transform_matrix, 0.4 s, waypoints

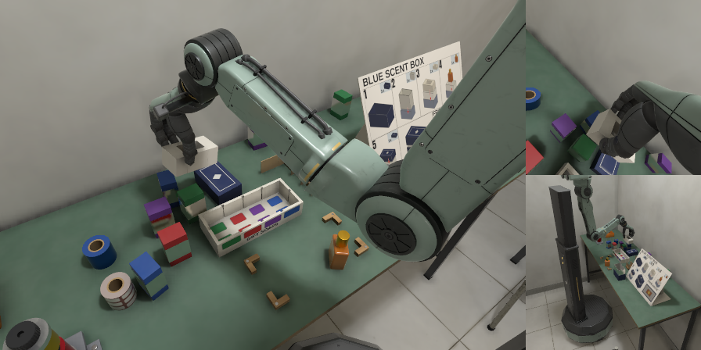R 588 64 187, -2 2 -100, 100 3 -2, 53, tips 20 18 149, 27 91 150, 5 90 150, -16 88 145. Base. Camera 85 312 631, 51 -51 -70, -70 -72 2
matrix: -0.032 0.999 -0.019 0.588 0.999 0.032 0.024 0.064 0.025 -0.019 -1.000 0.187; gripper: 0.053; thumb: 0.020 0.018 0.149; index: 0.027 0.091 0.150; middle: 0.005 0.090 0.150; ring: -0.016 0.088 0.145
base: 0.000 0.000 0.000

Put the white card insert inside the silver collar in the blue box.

matrix: 0.040 0.999 -0.035 0.496 0.999 -0.038 0.037 -0.046 0.036 -0.036 -0.999 0.185; gripper: 0.039; thumb: 0.020 0.028 0.148; index: 0.027 0.085 0.150; middle: 0.005 0.087 0.150; ring: -0.016 0.087 0.145
